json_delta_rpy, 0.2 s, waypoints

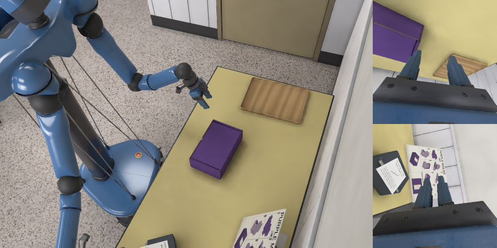R 432 -617 963, 90 43 0, 0 0 100, 16. L 597 158 923, 43 0 -90, 0 100 0, 56. Base. Camera 861 -844 2189, -21 55 -81, 97 22 -11

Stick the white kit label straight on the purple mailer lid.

{"right": {"position": {"x": 0.2, "y": -0.1, "z": -20.4}}, "left": {"position": {"x": 0.2, "y": -0.1, "z": -20.3}}}
